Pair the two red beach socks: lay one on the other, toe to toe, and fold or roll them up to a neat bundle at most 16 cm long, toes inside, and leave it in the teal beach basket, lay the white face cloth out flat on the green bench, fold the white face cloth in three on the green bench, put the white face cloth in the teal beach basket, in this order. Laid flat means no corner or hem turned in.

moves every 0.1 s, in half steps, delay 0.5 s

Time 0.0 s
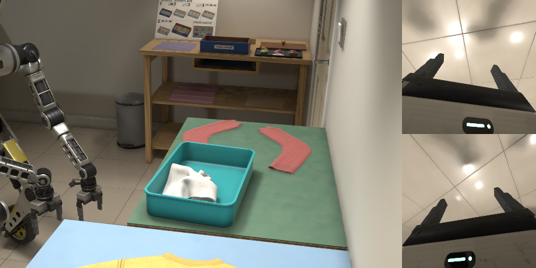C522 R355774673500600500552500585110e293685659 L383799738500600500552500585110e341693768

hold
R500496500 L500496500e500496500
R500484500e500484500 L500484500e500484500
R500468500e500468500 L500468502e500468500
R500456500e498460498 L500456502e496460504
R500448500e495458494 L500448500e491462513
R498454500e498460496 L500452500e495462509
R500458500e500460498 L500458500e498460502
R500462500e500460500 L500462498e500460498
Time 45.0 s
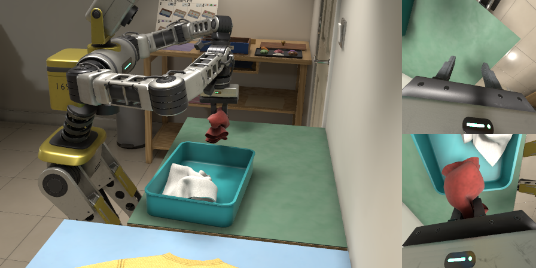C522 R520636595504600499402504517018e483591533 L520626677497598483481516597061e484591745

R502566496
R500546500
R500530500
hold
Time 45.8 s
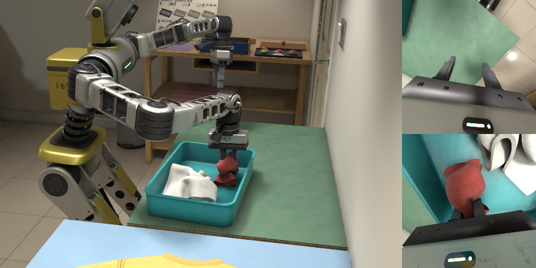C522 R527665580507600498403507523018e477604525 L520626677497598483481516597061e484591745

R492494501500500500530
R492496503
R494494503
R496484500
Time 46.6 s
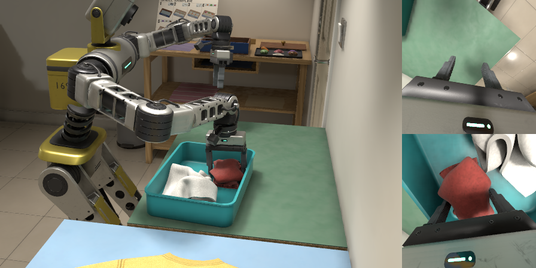C522 R525665580507600498403507524088e476604525 L520626677497598483481516597061e484591745

R472414503500496500492 L500500498500502498497
R454430485500480500500 L494502479502504498500
R440454462500460502487 L487504455502508500496
R429484435500438502500 L480506422504512498500
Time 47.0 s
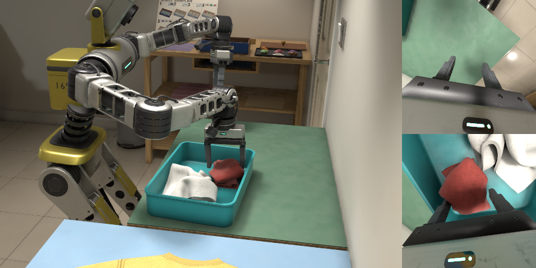C522 R524658580507600498403507524088e476600524 L520626677497598483481516597061e484591745

R423508413500422502487 L473508396504516498496
R420518406500414502500 L468508383506518497500
R420518406498414500487 L466508383506518497496e562482401
R422518407498414500500 L466508383504518496500e553482392
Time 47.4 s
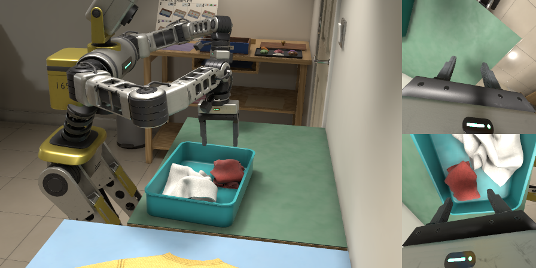C522 R517640579508600499402508517080e472593521 L519627675497599483483516597058e485591744

R427516413500420502495 L468508383504518496496e545486387
R443512431500438502500 L468508383504520498500e536490378
R461508456498456500500 L468510383504518498496e524488377
R482504480498478500500 L468516385504516498500
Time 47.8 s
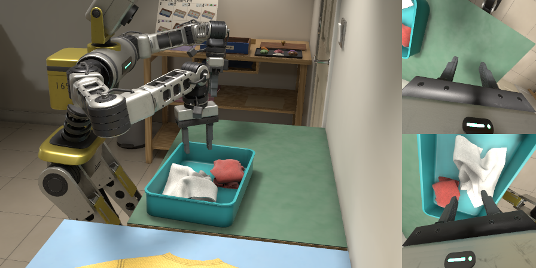C522 R501640562506600503407507463054e449595508 L514628654497599487495513599050e498589730

R495502492 L470524388502514498500
L471540394500510498500
R500500500500500500500 L474554404
L480548426
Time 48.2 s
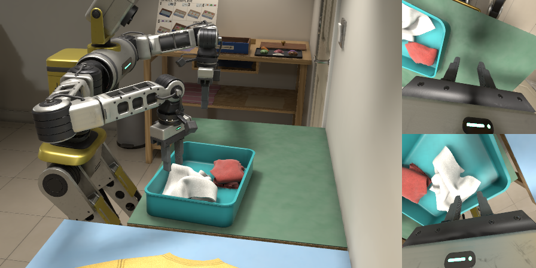C522 R485643542504600506445507417036e419596503 L506630625498600492511508599038e510585697

L489534451
L496518476
hold
hold
